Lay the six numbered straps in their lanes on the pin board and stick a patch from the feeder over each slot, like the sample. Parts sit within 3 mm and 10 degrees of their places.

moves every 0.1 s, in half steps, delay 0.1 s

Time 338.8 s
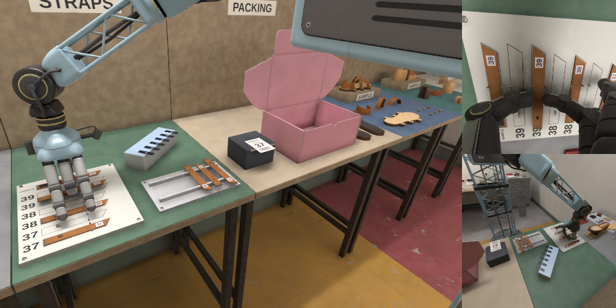C528 R402615400506599491554490416012t500481658i530610667m500515660r470612667e494484424

R502508500
hold
hold
hold
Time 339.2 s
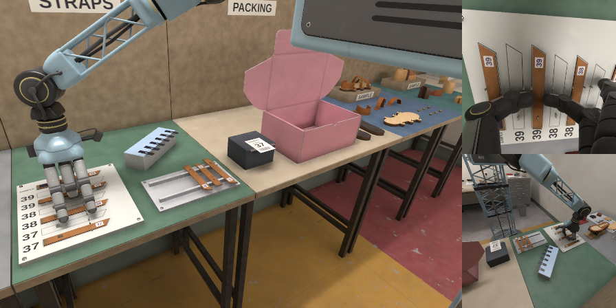C528 R402616400506599491554490416012t500481658i530610667m500515660r470612667e494485423

R500500500m500499500r500503498
Rt500501500r500501499
Rt500499500m500501500r500501500
hold
Rt500498500m500502500r500499501
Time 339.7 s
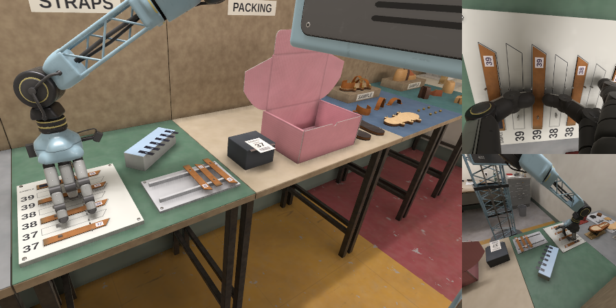C528 R402616400506599491554490416012t500481658i530610667m500516660r470613667e494485423

Rt500498500r500499501
Rt500497500i500506496m500503500r500505496
Rt500498500i500509494m500503500r500507494
Ri500510493r500506495
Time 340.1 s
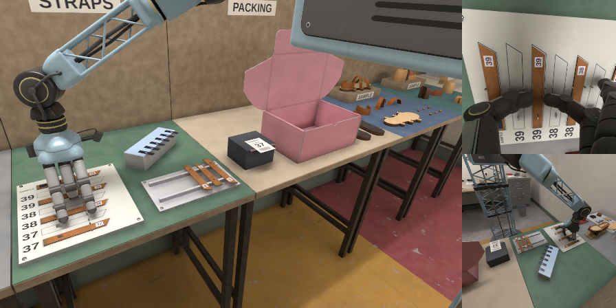C528 R402616400506599491554490416016t500479658i530611667m500518660r470613667e494485423

Ri500509494
Ri500506495r500505496
hold
Ri500502498r500505496
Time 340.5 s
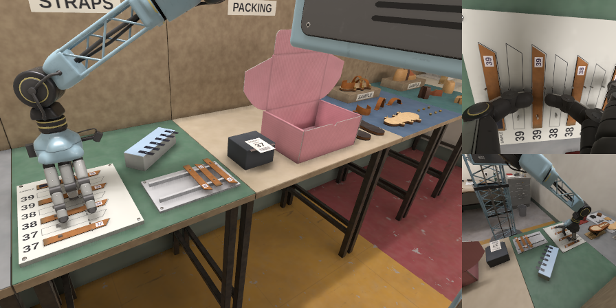C528 R402616400506599491554490416019t500478658i530622659m500520660r470614666e494485423

Rr500505496
Ri500501499r500505496
R502496500r500505496
R504478500502496504500r500505495
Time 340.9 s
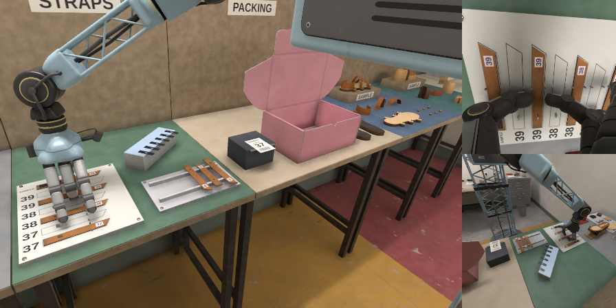C528 R402616400506599491554490416019t500477658i530624657m500520660r470620662e494484423

R510456502506490508500r500504496
R522444507511480519500r500504496
R532444510517472527500
R545450512521466529500
